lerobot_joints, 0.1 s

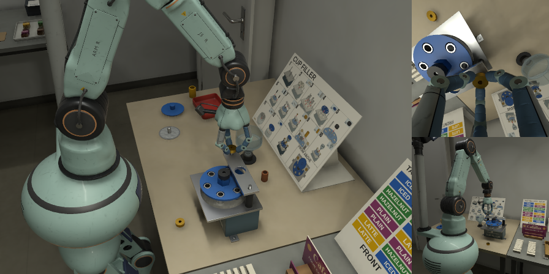R joints 11 12 126 2 36 -41, 364 -74 994, 0 0 -100, 87 49 0, 21, tips 0 -18 146, 16 9 146, -17 10 146. Torso joints 307. Base. Camera 51 -893 1727, 22 75 -62, 96 -29 -2
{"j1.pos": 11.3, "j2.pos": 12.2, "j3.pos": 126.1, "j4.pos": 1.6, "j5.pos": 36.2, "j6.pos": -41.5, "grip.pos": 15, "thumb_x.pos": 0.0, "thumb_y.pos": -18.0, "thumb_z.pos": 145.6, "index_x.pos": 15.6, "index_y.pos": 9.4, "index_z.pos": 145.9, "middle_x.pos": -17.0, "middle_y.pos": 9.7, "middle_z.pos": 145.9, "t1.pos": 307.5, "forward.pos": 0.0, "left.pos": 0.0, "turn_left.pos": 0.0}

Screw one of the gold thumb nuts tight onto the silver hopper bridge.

{"j1.pos": 11.3, "j2.pos": 12.6, "j3.pos": 126.4, "j4.pos": 1.6, "j5.pos": 35.5, "j6.pos": -43.5, "grip.pos": 4, "thumb_x.pos": 0.0, "thumb_y.pos": -4.1, "thumb_z.pos": 138.5, "index_x.pos": -3.1, "index_y.pos": -0.7, "index_z.pos": 135.1, "middle_x.pos": 1.3, "middle_y.pos": -1.8, "middle_z.pos": 134.9, "t1.pos": 307.5, "forward.pos": 0.2, "left.pos": 0.0, "turn_left.pos": 0.0}
